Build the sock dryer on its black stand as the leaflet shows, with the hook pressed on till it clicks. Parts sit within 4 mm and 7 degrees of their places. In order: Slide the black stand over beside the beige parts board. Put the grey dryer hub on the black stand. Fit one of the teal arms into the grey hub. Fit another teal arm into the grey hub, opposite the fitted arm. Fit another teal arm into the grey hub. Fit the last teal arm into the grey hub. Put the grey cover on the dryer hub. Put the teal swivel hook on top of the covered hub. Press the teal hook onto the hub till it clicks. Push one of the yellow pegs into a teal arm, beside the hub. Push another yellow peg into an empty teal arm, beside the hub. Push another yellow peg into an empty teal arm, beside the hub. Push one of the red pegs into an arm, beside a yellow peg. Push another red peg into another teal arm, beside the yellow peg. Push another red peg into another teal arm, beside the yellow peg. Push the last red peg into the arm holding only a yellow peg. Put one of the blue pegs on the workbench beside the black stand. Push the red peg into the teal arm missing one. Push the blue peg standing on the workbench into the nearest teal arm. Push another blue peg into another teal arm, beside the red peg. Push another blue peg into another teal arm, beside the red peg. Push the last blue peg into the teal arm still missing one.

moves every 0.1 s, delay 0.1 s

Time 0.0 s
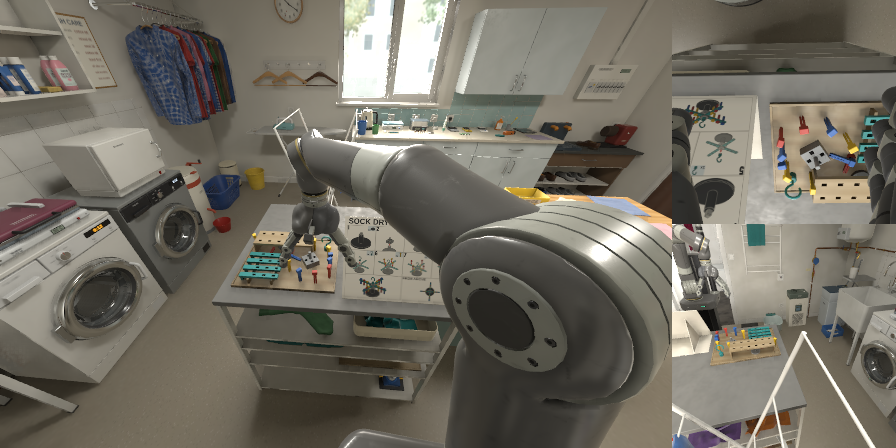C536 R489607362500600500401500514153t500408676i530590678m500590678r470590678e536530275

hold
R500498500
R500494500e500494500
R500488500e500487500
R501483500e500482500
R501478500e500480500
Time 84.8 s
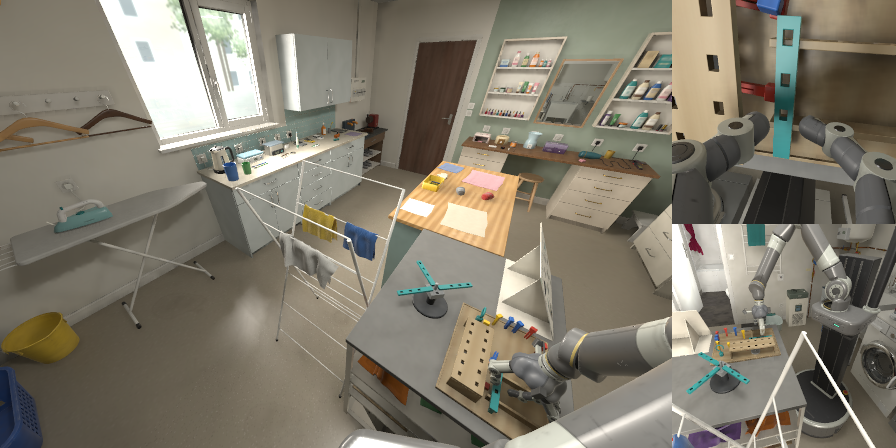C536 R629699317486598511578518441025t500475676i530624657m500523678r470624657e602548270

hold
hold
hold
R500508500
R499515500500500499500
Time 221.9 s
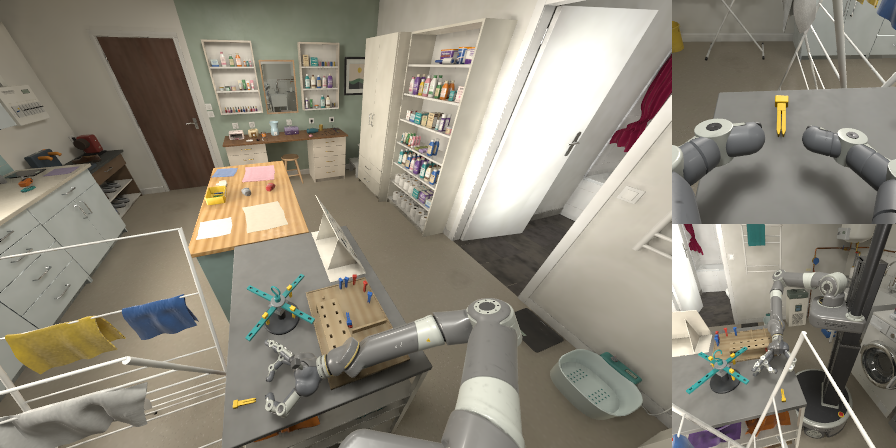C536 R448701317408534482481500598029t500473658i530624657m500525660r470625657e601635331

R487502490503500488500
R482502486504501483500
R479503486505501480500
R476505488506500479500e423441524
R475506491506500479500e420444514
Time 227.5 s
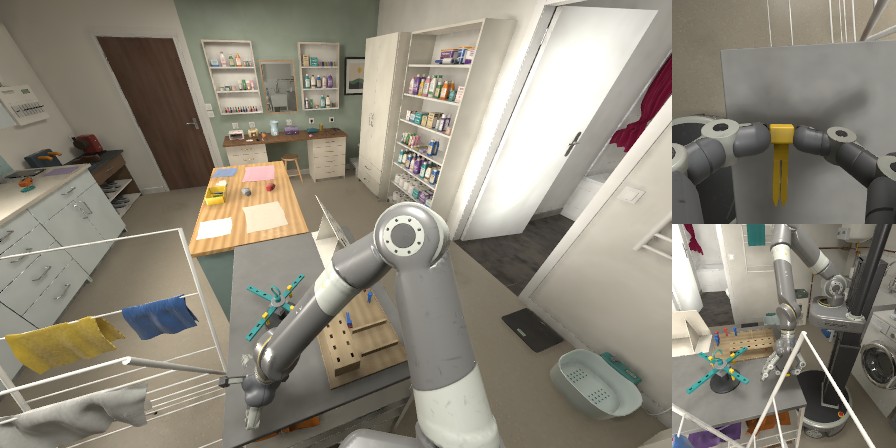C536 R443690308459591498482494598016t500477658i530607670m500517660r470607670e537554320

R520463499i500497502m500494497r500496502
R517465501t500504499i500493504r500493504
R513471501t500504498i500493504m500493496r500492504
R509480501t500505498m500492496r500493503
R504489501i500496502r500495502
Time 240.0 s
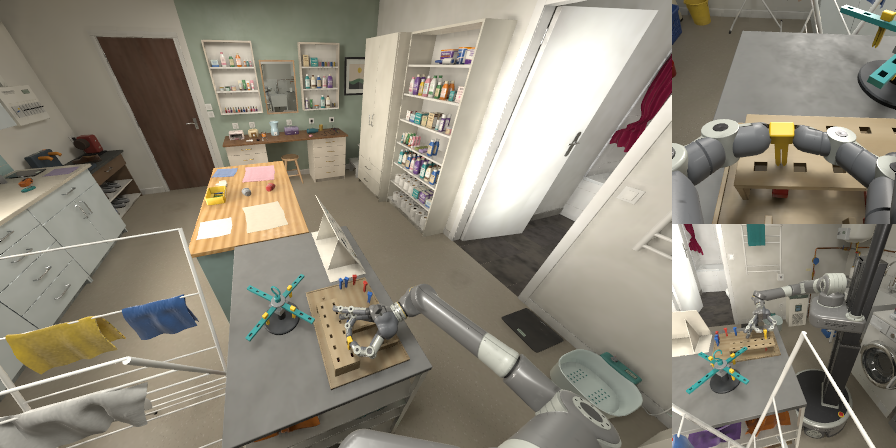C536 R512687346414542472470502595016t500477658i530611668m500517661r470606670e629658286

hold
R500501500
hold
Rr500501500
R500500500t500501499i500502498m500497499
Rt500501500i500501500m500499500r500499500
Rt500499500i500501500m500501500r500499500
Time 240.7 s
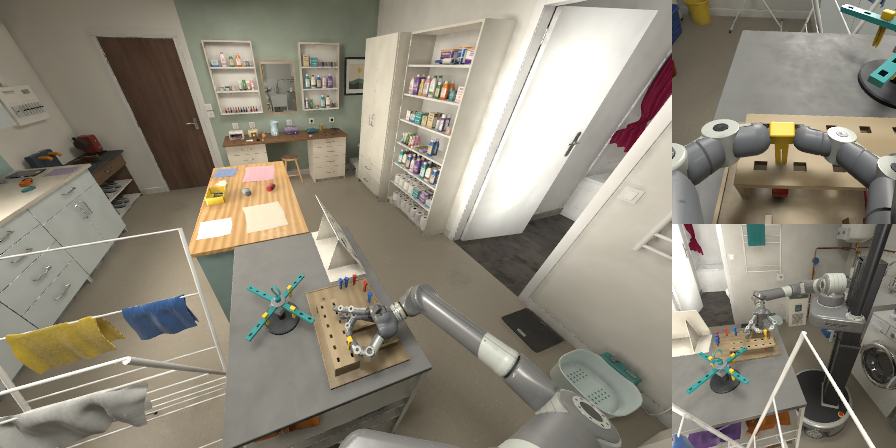C536 R512687346414542472470502595017t500477657i530610669m500517660r470607670e629658286

Rt500497500m500503500
Rt500496500m500504500
Rt500494500i500501499m500507500r500502499
Rt500497500i500508494r500510494
Ri500506495r500514491
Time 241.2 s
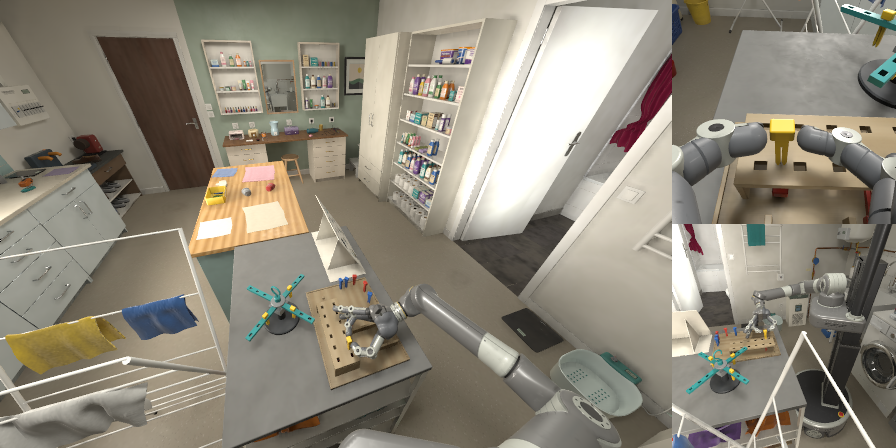C536 R512688346414542472470502595027t500473657i530611669m500523661r470607669e629658286

Rr500513491
Ri500507494r500508493
Ri500509493r500505496
hold
hold
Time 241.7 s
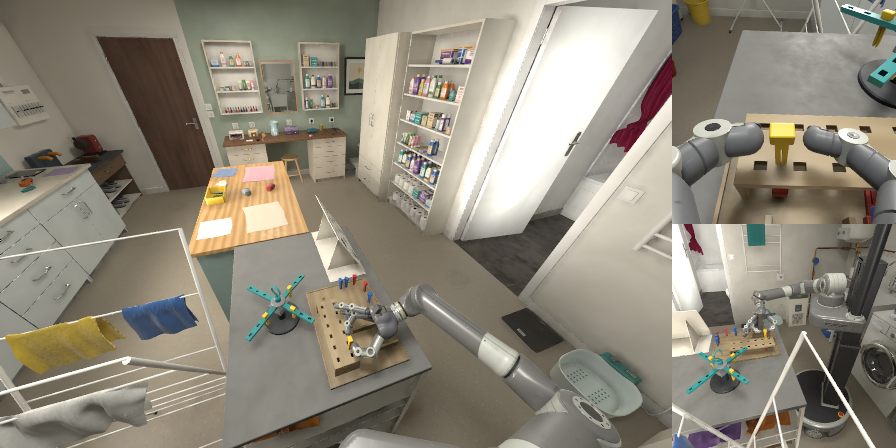C536 R512688346414542472470502595030t500472657i530624658m500525661r470624657e629658286

Ri500501499
Ri500502498
hold
Rr500500499
hold
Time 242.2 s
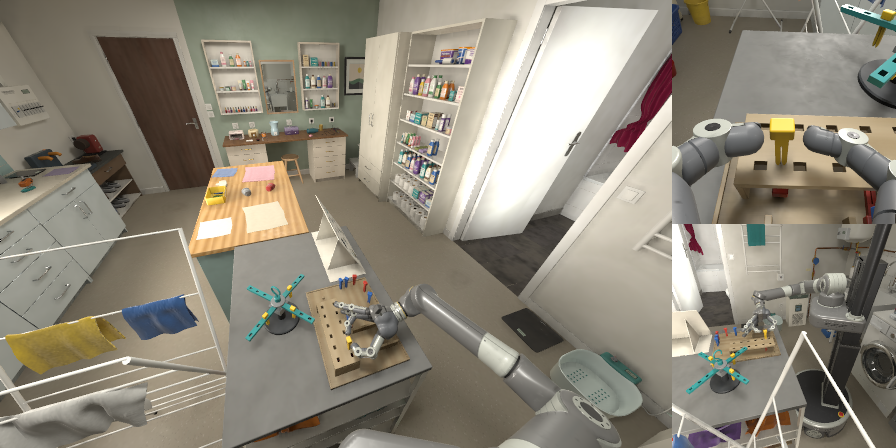C536 R512688346414542472470502595030t500472657i530623659m500525661r470624658e629658286

Rr500502498
hold
hold
hold
hold
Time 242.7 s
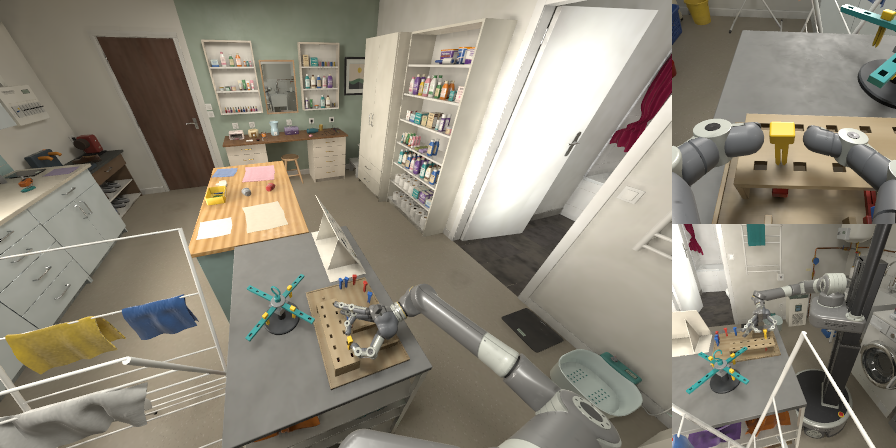C536 R512688346414542472470502595030t500472657i530623659m500525661r470623659e629658286

hold
hold
R508496503e500505496
R516491505e502502494
R519485506501500498500e504493497
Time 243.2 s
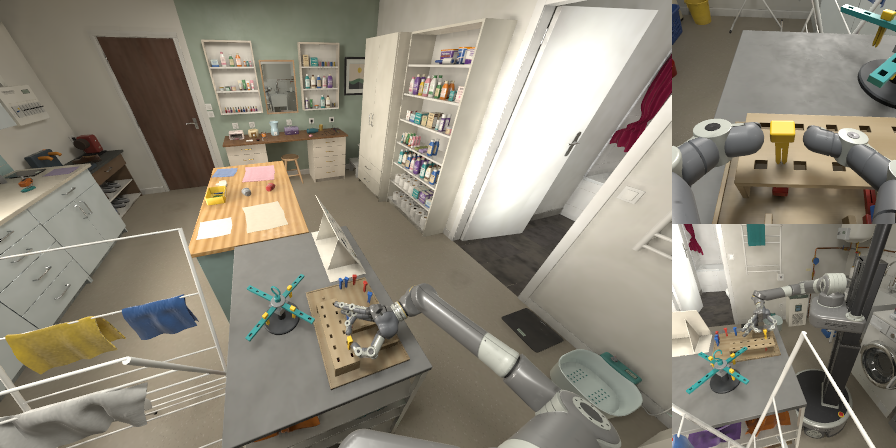C536 R514686347414542472470502595030t500472657i530623659m500525661r470623659e630658284

R517480506502500494500e506482501
R513470505504500488500
R509461503505500484500
R508458502506499482500
R506461502506499483500
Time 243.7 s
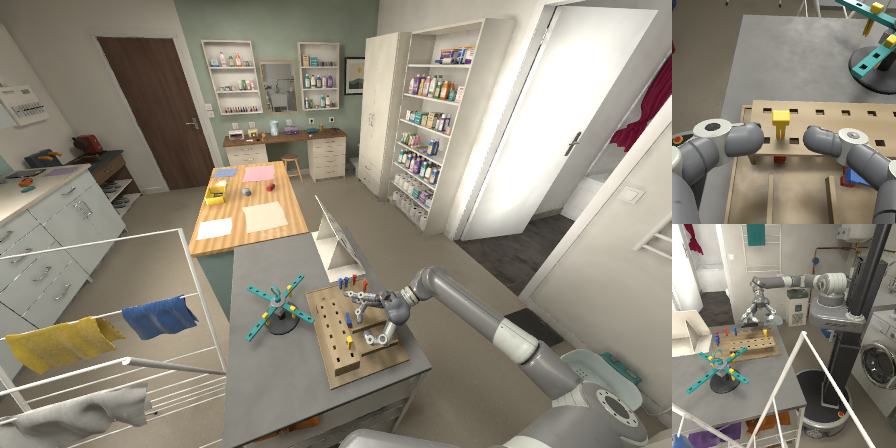C536 R523669350426563476470501595030t500472657i530623659m500525661r470623659e634634289

R504471501504500488500
R503482501502500492500
R502492501
hold
hold
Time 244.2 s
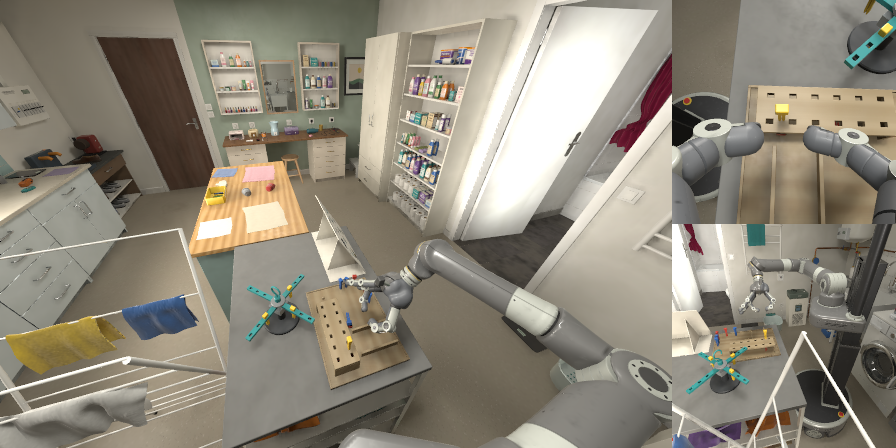C536 R525660351436574479470501595030t500472657i530623659m500525661r470623659e633619291

hold
hold
Rt500499502m500501501
Rt500489511m500512510
Rt500466521m500535519
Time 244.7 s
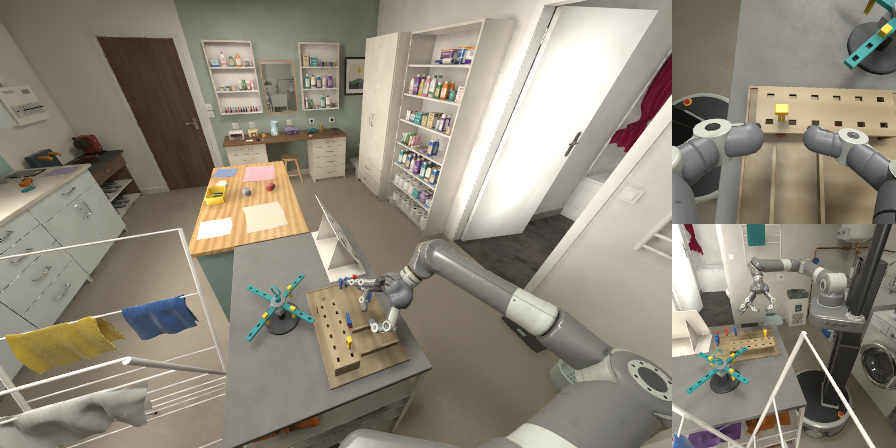C536 R525660351436574479470501595032t500471659i530623659m500526662r470623659e633620291

Rt500449518m500553516
Rt500449507m500545507
Rm500530499
Rt500482496m500514497
Rt500493498
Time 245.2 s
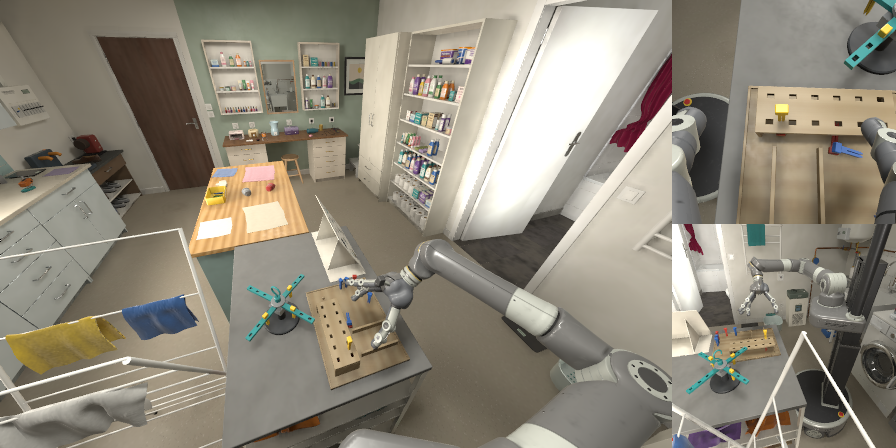C536 R525660351436574479470501595152t500412677i530623659m500587679r470623659e633620291

hold
R499499501502500499500t500506500i500502498m500494500r500502498
R498499504505501496500t500512500m500488500
R497499506508501494500m500488500
R496499508511501493500t500509499m500489500r500502498
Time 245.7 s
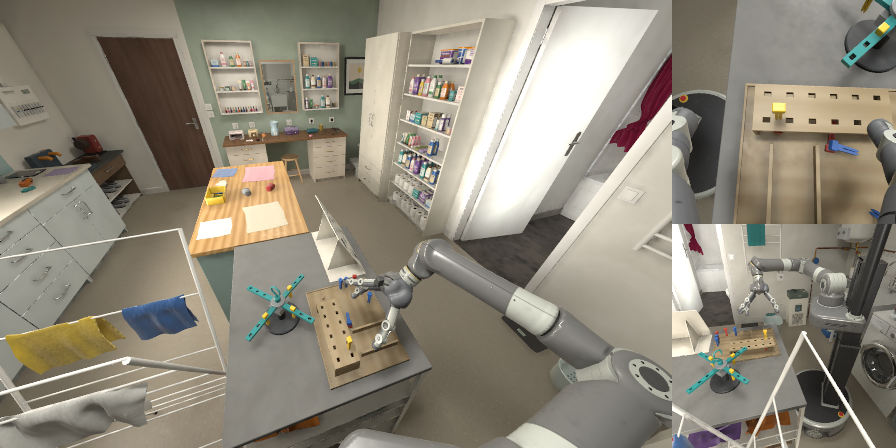C536 R524660352439578485471496596137t500418677i530622660m500578678r470622659e633617291

R496499510513502492500t500507499m500489500
R496498511514502491500t500507500m500489500
R495498512514502490500t500507500m500489500
R494498513515502490500t500507500m500489500
R494498513516503490500t500508500m500489500
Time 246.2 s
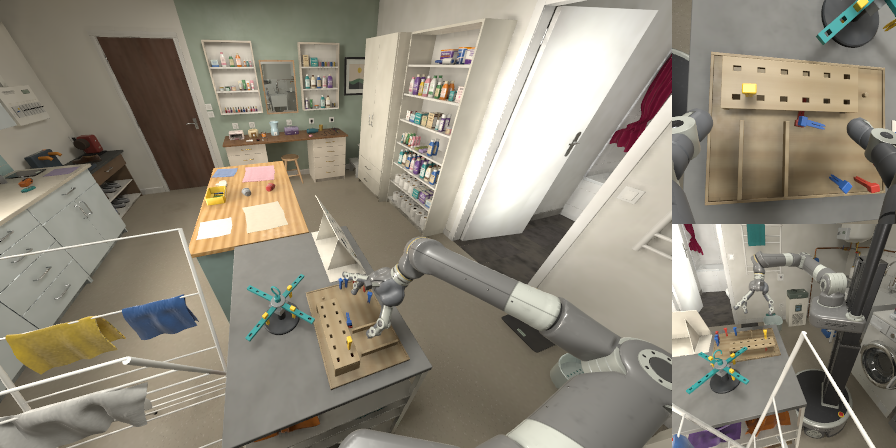C536 R522659359453588506472479593113t500427676i530622660m500564678r470622660e631607293

R495499512517503489500t500508500m500489500e494481504
R495499512517502489500t500508500m500488500
R494500514517502489500t500509500m500488500
R494500514517503489500t500509500m500488500
R494500513517503489500t500510500m500488500
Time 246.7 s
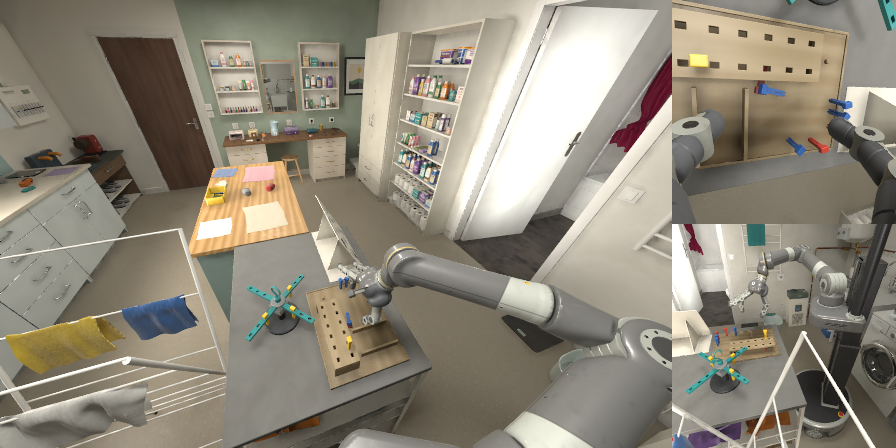C536 R519659367472589536469456584084t500438677i530622660m500546678r470622660e625594297

R494500512516502489500t500510500m500488500e483477513
R495500512515502490500t500509500m500488500e481480514
R496500512515502491500t500511500m500487500e480480514
R496500511514502491500t500511500m500487500e479481516
R496500509512502492500t500512499m500494499e478483516
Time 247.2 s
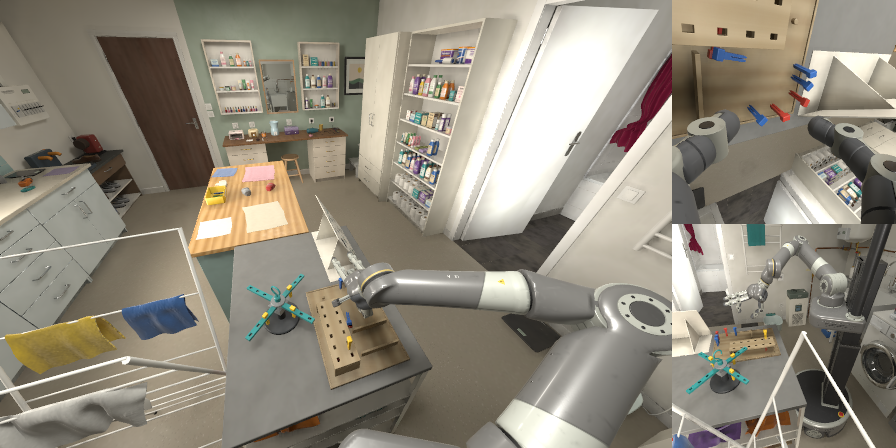C536 R517658375490578561462440570052t500452677i530622660m500527678r470622660e615583305

R496500508510502493500t500513499m500495499e479486515
R498500507508501494500t500513500m500497500
Rt500512500
R500500500t500512500
Rt500502499m500496499
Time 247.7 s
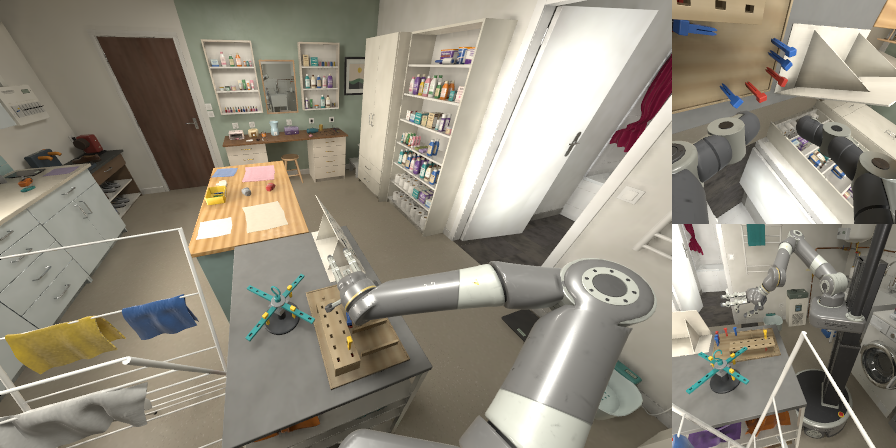C536 R516658378499570572457435563027t500470676i530622660m500520678r470622660e608578310

Rt500502500m500500499
Rt500502500m500499500
R499500500501500500500t500505499i500501499m500496499r500502498
R498500501t500508498i500497502m500491497r500498502
R495501502500498500500t500500501i500503497m500502500r500503497e497496500
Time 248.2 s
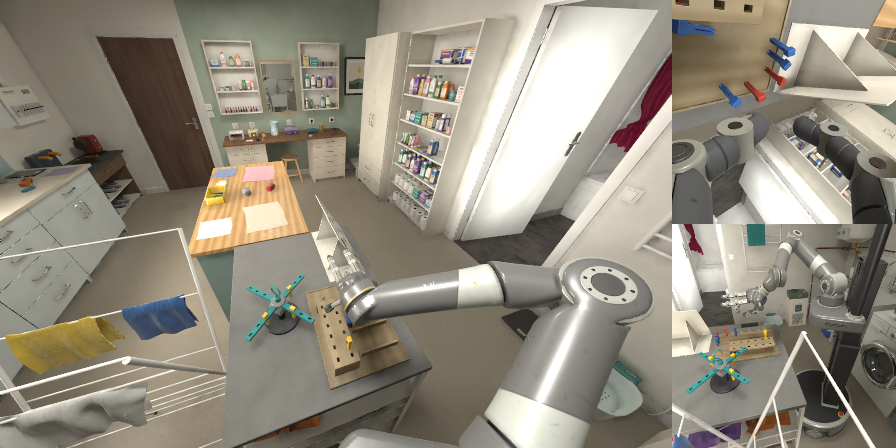C536 R515658378499569572457434562015t500477675i530620662m500515676r470620661e607578310

R493501503500497501500t500501501m500505502r500505496e496494499
R491501503501497501500e495493501
R489502503501496501500i500503497m500503501r500502498e493493502
R486502504501495502500i500503497e492491501
R485501504502494502500r500502498e491490500
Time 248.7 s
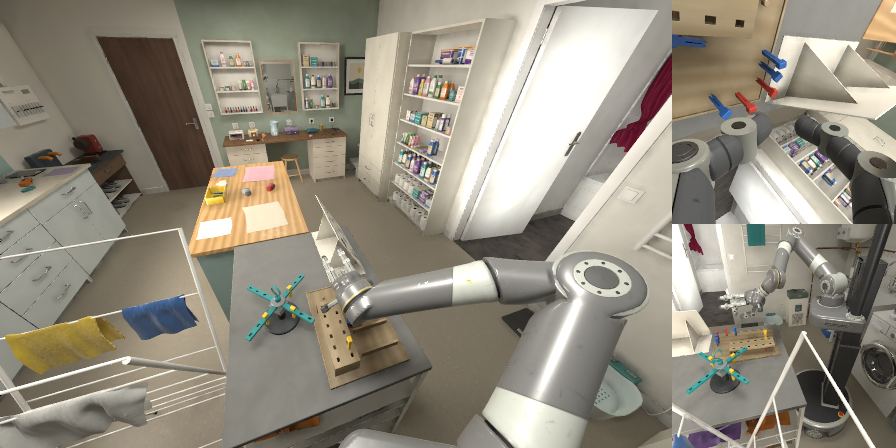C536 R509659380492568573454433558019t500478676i530619662m500520678r470623659e604574311

R483501504502492501500i500503497e490489500
R481502504501491501500e488488500
R479502504501491502500i500503497e487487500
R479502502501490502500i500504497e486486499
R478502501501488501500e485485498
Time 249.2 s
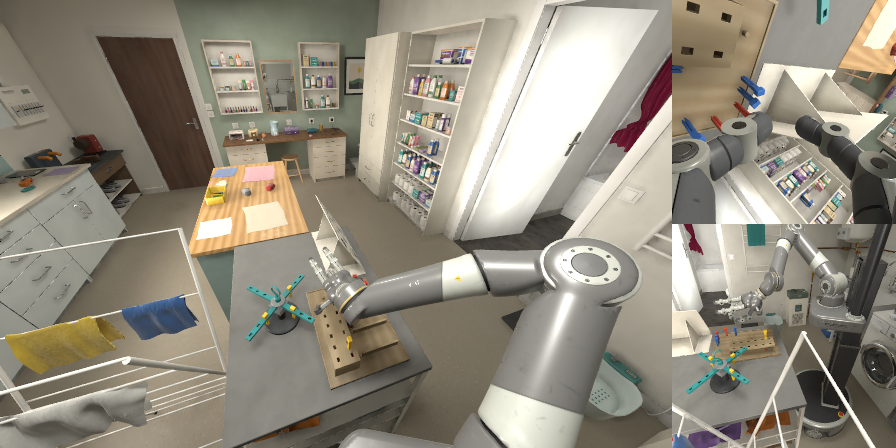C536 R497660382477565572446430547020t500478676i530617663m500520678r470623659e596566311

R477502500501487500500e484485497
R477503499501486500500i500505496e483485497
R478503497501486500500i500505496e482483496
R479503495500485499500i500504496e481483495
R480503493500484498500e481483493
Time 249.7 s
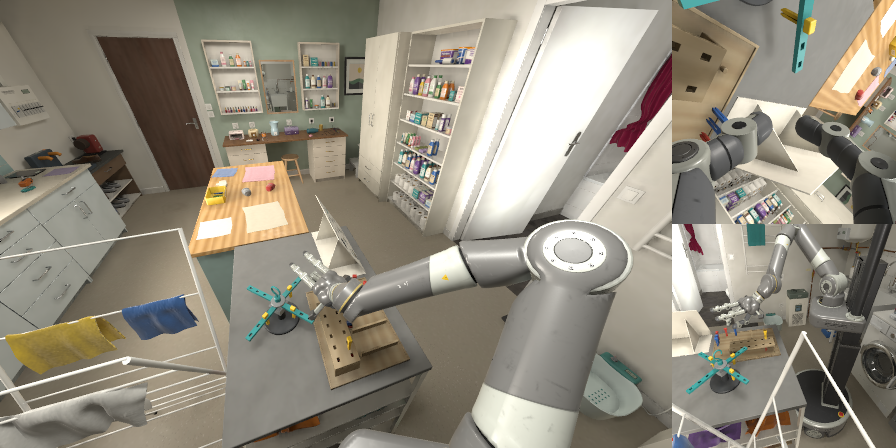C536 R485662381462565566435430531020t500478676i530623659m500520678r470623659e585557310

R481503490499483498500i500503497e480483492
R484504488498483497500i500503497e480483491
R488505487498484495500e479483490
R491505486498484494500i500505496e479484489
R494505484497483494500e479484488
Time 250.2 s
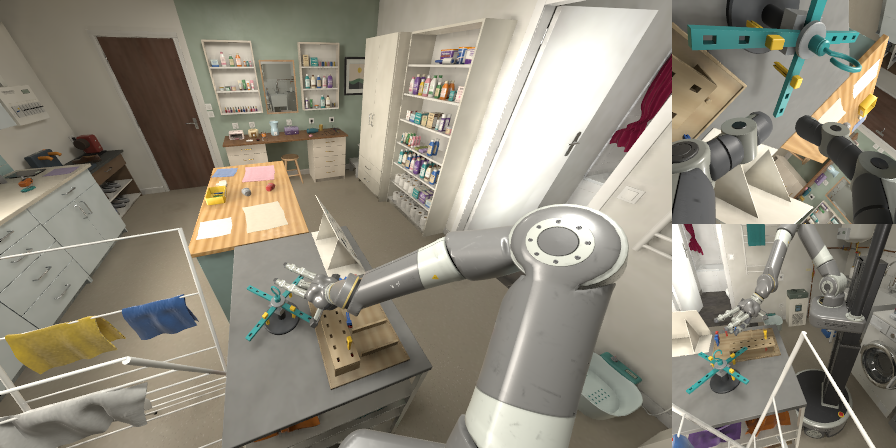C536 R476664374449570550423437510020t500478676i530622660m500520678r470623659e574548305

R498505483496483493500i500503497
R503504483496484491500
R507503483496486491500
R510502482495487490500
R514502483495487490500e480487484
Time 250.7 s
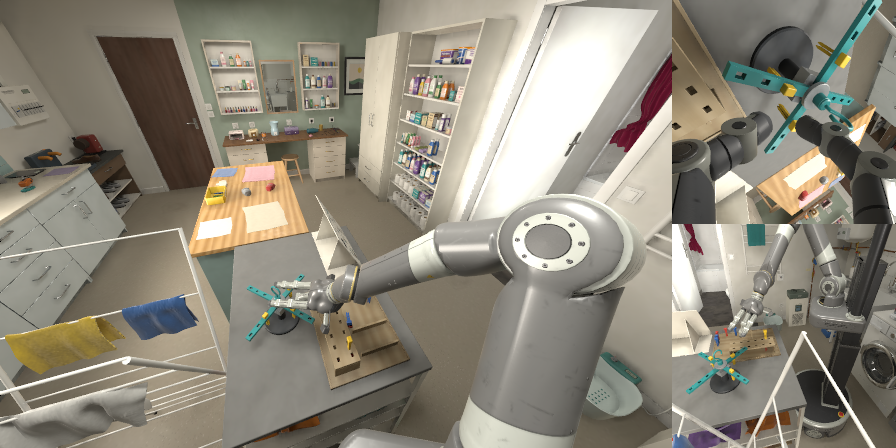C536 R479667364449581529414450490020t500478676i530625657m500520678r470623659e562539296

R516500484495488489500e484490485
R520499485495489489500e483490483
R522497486495491488500e483490482
R522495487495492488500e484491483
R523493488495493489500e485492484
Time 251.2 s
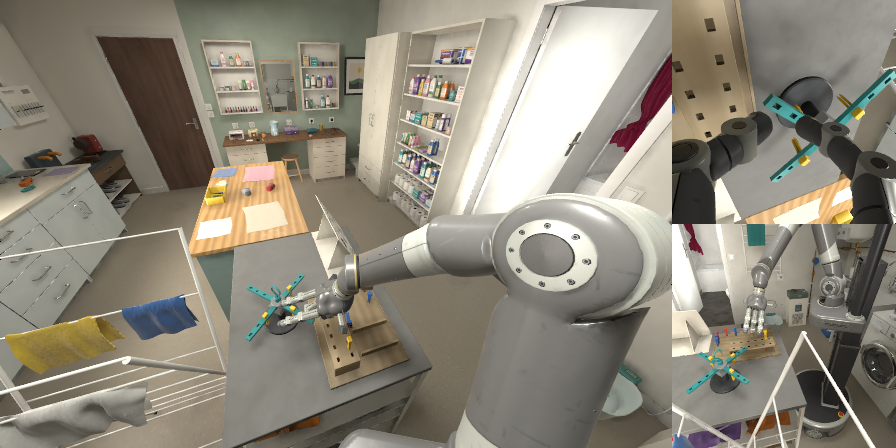C536 R491666354465593511409469474020t500478676i530625657m500520678r470623659e554534287

R524492489495494489500e487493485
R523492490495495490500e489495486
R521491491496496490500
R520490492496497491500
R519490493497498492500
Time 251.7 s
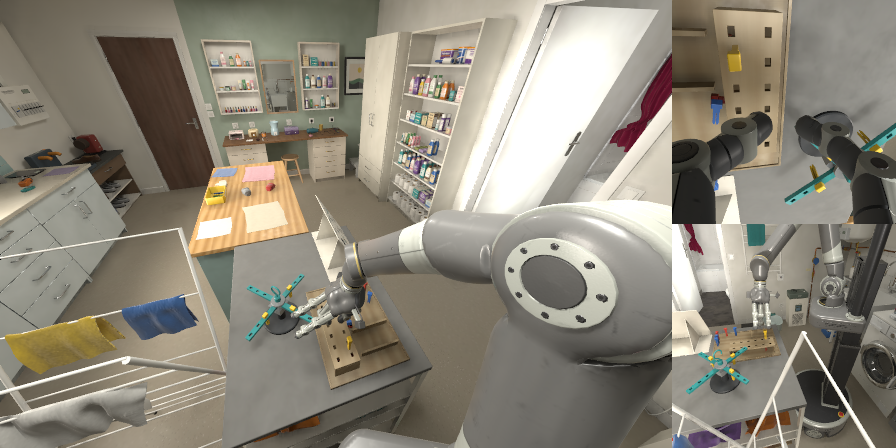C536 R504661349482598502407483468020t500478676i530625657m500520678r470623659e548531278

R517491494497499492500
R514492494497499493500
R512493496498499495500
R510494497498499496500
R507496497499500497500
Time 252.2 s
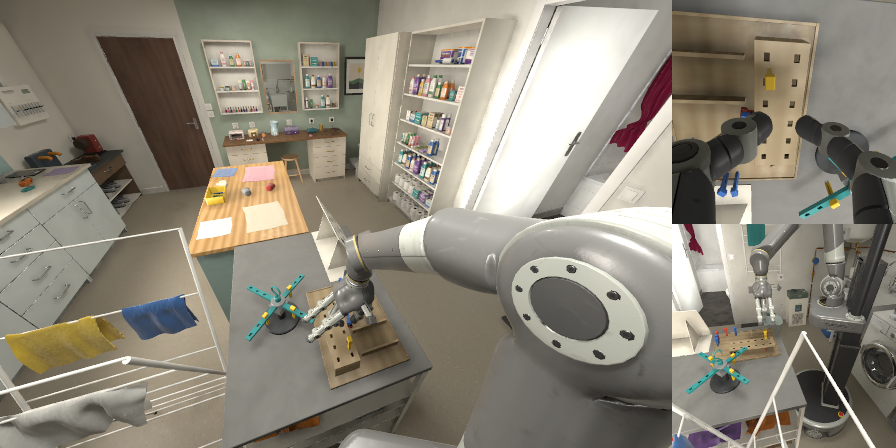C536 R511657346492600498406491466020t500478676i530625657m500520678r470623659e546529274

R504497499499500498500
hold
hold
hold
R500510499
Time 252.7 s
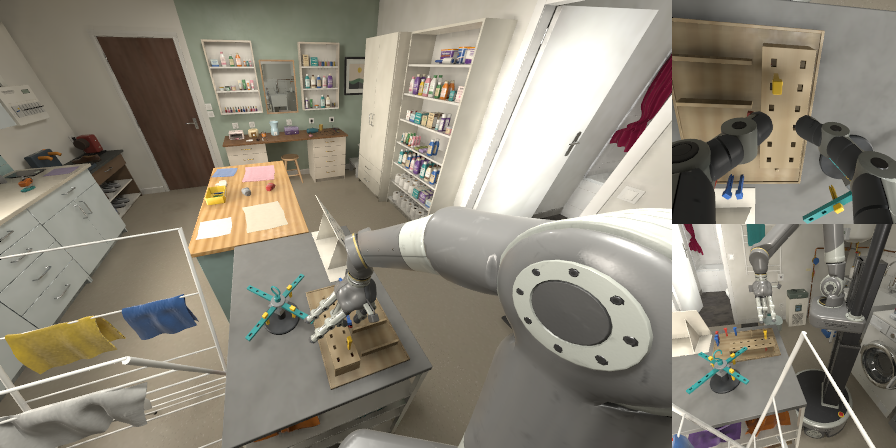C536 R512657346493600497406492467020t500478676i530625657m500520678r470623659e546529273

R500521499500499500500
R501530501500498500500
R501534501501498500500e504507527
R500535500501498500500e502509527
R500532500501498499500
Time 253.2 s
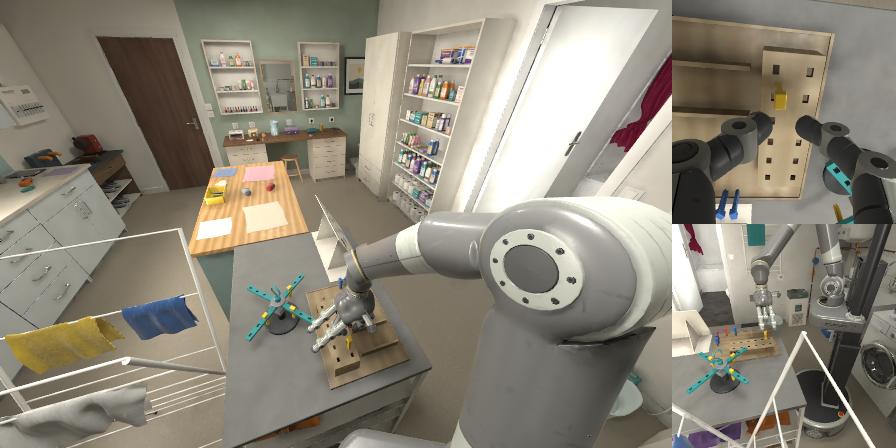C536 R512673346493600497407493464020t500478676i530625657m500520678r470623659e549533287

R501527500
R501521500500499500500
R500515499
R500510500
R500506500
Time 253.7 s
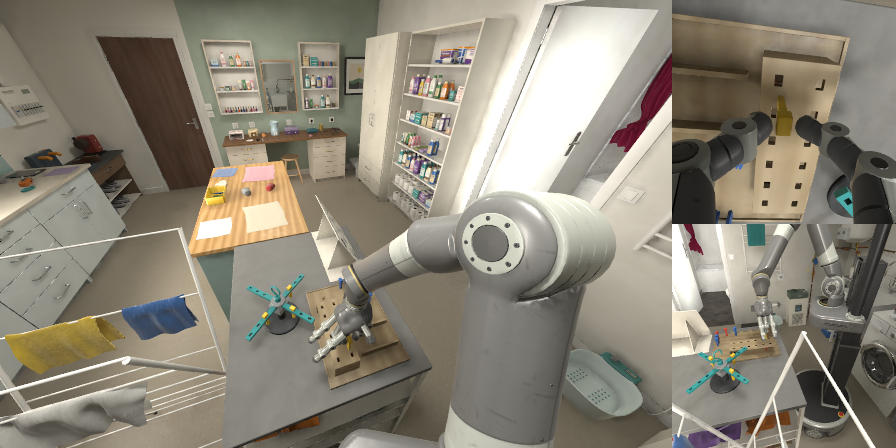C536 R512684346494600497408493462020t500478676i530625657m500520678r470623659e550537296

hold
hold
hold
Rt500505500m500495500r500502498
hold
Rt500505500m500495500
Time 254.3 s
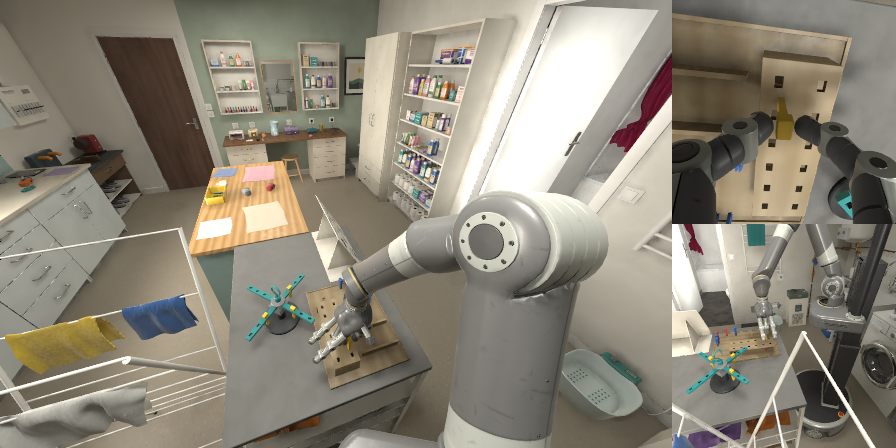C536 R512684346494600497408493462013t500481676i530625657m500517678r470622659e549538296

Rt500505500m500495500
Rt500506497i500499501m500491496r500502498
Rt500517492i500494505m500473487r500499501
Rt500527485i500493506m500459474r500496504
Rt500529484i500492506m500456472r500492506
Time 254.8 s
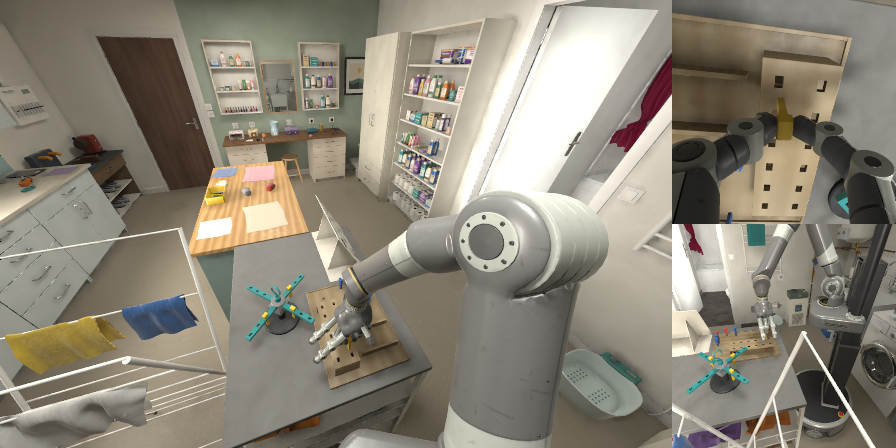C536 R512684346494600497408493462008t500484675i530620661m500515678r470620661e549538296

R501499500t500529484i500492506m500456472r500491507
R501497500t500528485i500492506r500492506
R500490499i500492505r500492505
R500481500i500492505r500496503
R498476500500499500500i500492505r500496502
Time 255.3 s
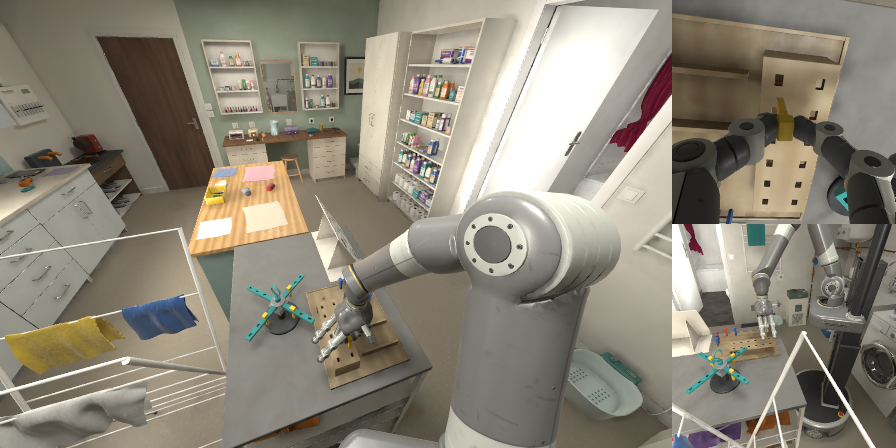C536 R513680346494600497408493462007t500485675i530608669m500515677r470608670e550536292

R493475501500497500500i500492505r500496502
R482479503500494500500i500492505r500498501
R465484505499492500500i500493504r500496502
R452487507499490500500r500495502
R445487508500488500500
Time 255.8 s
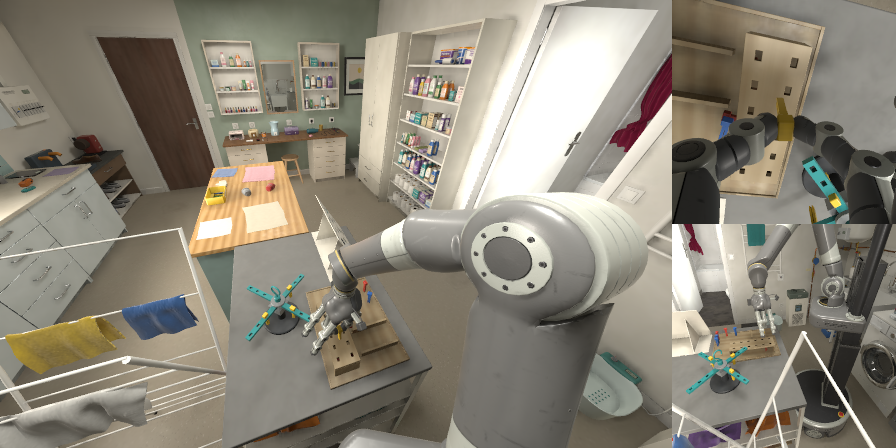C536 R495668348494600496414493449007t500485675i530597676m500515677r470600674e546535290

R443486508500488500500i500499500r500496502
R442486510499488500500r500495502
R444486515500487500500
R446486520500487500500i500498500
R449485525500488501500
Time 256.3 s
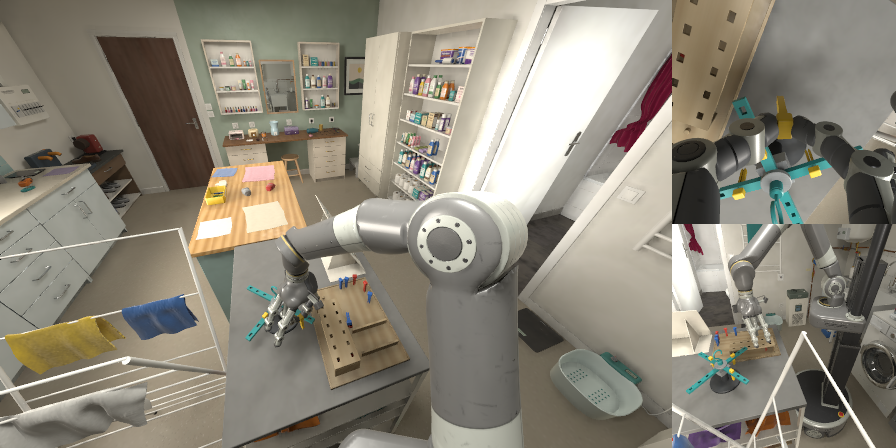C536 R467660355497600494428493431006t500485675i530596676m500514677r470595676e535543305

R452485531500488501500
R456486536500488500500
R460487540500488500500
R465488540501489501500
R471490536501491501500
